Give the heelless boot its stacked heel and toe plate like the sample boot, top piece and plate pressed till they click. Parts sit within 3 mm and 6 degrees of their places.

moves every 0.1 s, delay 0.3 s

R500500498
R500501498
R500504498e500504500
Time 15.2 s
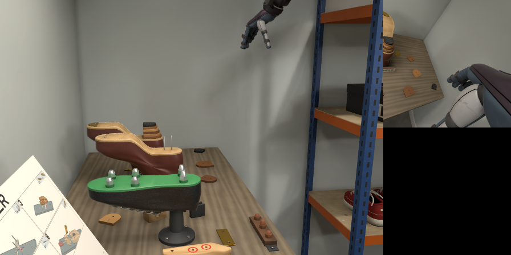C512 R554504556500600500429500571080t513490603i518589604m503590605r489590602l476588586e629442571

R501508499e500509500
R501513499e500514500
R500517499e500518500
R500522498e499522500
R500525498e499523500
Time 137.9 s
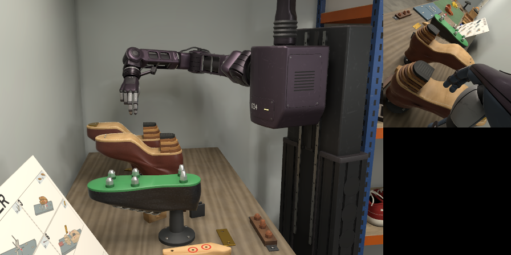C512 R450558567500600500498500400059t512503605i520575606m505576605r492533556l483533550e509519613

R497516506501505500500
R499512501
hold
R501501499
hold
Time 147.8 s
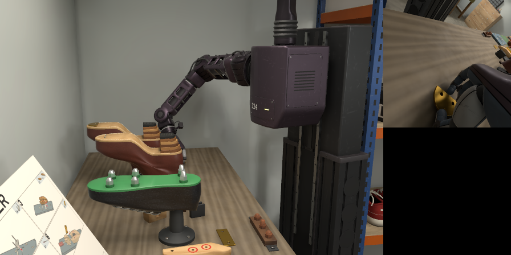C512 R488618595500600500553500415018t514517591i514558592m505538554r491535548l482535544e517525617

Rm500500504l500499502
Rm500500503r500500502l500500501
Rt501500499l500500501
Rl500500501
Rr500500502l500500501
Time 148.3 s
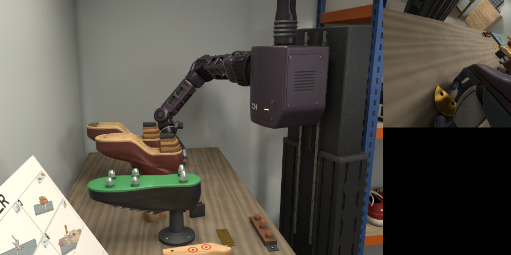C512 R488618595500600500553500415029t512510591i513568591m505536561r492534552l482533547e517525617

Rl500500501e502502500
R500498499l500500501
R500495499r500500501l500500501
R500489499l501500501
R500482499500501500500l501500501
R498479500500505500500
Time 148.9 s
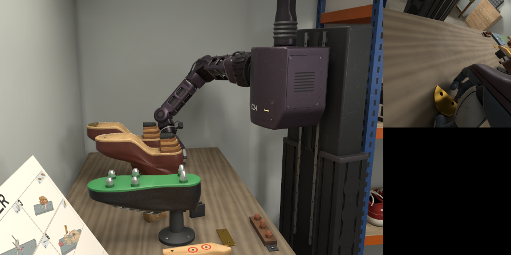C512 R488617595500600500553500415029t513511591i513568591m505536562r492534555l482533549e517526617

R496481500500510500500
R493485500500515500500
R491490500500518500500
R491494501500519500500
R491495501500520500500
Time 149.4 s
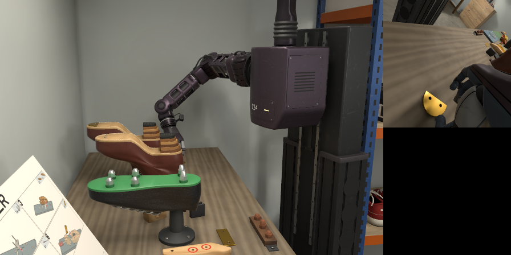C512 R487609595500600500544500410029t513511591i513568591m505536562r492534555l482533550e523523619

R490494501500520500500
R490494501500519501500
R491494501501519501500
R491494501501520500500
R491494501500520500500
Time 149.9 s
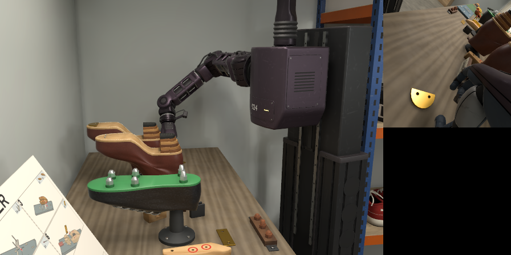C512 R482605596501600500510500401029t513511591i513568591m505536562r492534555l482533550e527521621

R491495500500520500500
R491495501500520500500
R490494501500519501500
R490494501500519501500
R490494500500520500500
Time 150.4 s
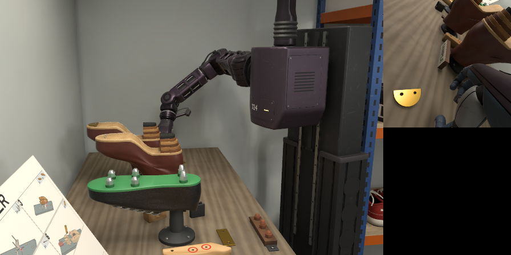C512 R477603597501600501475501403029t513511591i513568591m505536562r492534555l482533550e532519622

R491494500500520500500
R491494501500520500500e515510503
R491494501500519500500
R490494500500519501500
R491495500501520500500
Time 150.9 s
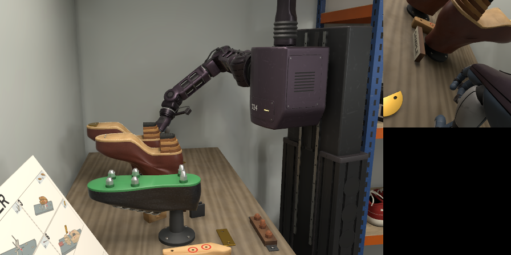C512 R472600598501600500443501418029t513511591i513568591m505536562r492534555l482533550e535516622

R490494500501520500500
R490494501500520500500
R491495501500520500500
R491495500500519500500
R492495499500517500500e482479493
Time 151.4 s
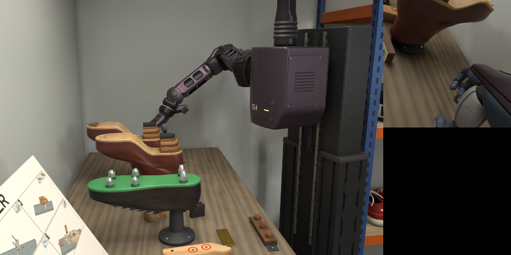C512 R467597599500600501418501443029t513511591i513568591m505536562r492534555l482533550e538515622

R493496499500515500500
R493496499500516500500
R492495500500518500500
R491494502500520501500
R490494501500521501500
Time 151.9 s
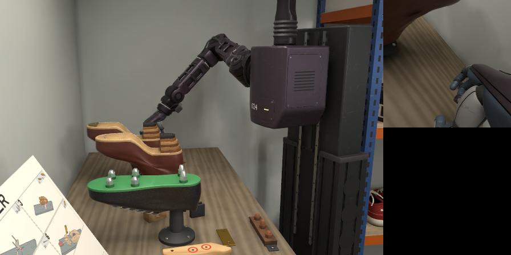C512 R462594599501600501405501470029t513511591i513568591m505536562r492534555l482533550e531505620

R489494501500521500500
R490494501501520500500
R491494501501520500500
R491495501500520500500
R490495500500520500500
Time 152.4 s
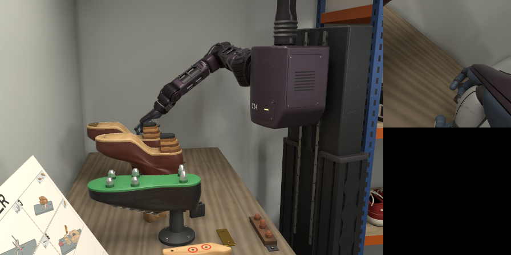C512 R458592600500600500400500506029t513511591i513568591m505536562r492534555l482533550e534512622

R490495500500519500500
R491494500501519500500
R491494501501520500500
R491494501500519500500
R491494501500518501500
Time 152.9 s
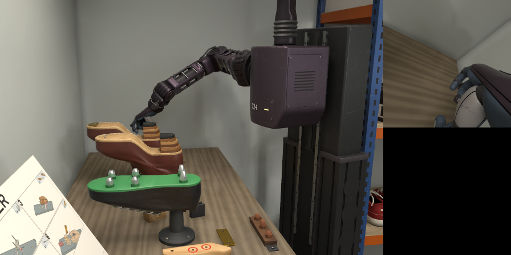C512 R453589601500600500408500540029t513511591i513568591m505536562r492534555l482533550e529516621

R493496500501514500500
R495497499501510500500
R498498499500505500500
R500499499500502500500
hold
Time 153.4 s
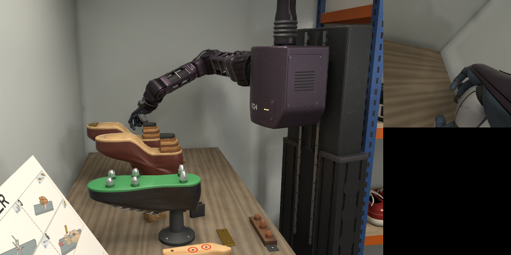C512 R448586602500600501424500566029t513511591i513568591m505536562r492534555l482533550e522519619

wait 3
R500500500
hold
R500501499
hold
hold
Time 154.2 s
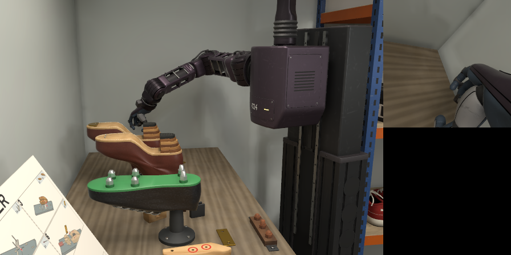C512 R448586602500600501427500568029t513511591i513568591m505536562r492534555l482533550e521520619

R500499499
hold
B500507494
B500519482
B500534468
B500547457
B500555450
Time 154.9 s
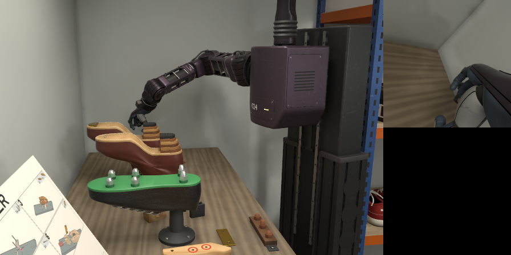C512 R448587603500600500427500568029t513511591i513568591m505536562r492534555l482533550e522520618

B501558447
B501554449
B501546456
B500534467
B500519482
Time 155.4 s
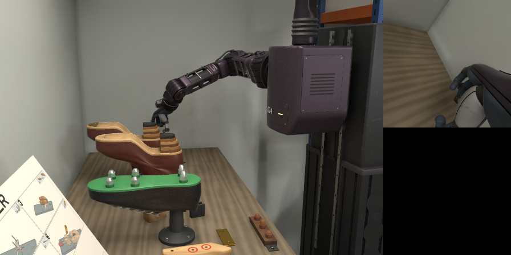C512 R473586598500600501439500579029t513511591i513568591m505536562r492534555l482533550e547520602

hold
hold
hold
hold
hold
